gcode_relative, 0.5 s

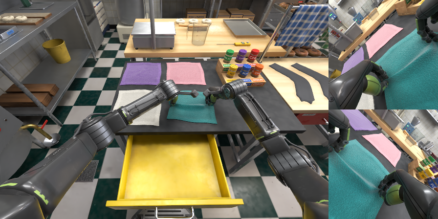R 606 -246 856, 1 0 -100, 99 13 1, 0, tips 17 43 122, 25 58 125, 5 56 124, -10 43 56, -22 42 51. L 604 -46 856, 2 0 -100, -99 11 -2, 0, tips 19 -42 122, 25 -57 125, 8 -55 124, -10 -42 56, -22 -42 51. Base. Head 0 50. Camera 99 -1 1410, 64 0 -77, 0 -100 0

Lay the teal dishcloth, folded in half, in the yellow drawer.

T1 G91 G1 X0.1 Y-0.3 Z-0.1
T1 M100 (thumb) 0.4 1.1 -0.3
T1 M100 (index) -0.2 -0.9 0.1
T1 M100 (middle) 0.3 -1.0 -0.4
T2 G91 G1 X-0.4 Y-0.1 Z-0.4
T2 M100 (thumb) 0.5 -1.2 -0.3
T2 M100 (index) -1.1 1.4 -0.6
T2 M100 (middle) 0.0 1.5 -1.0
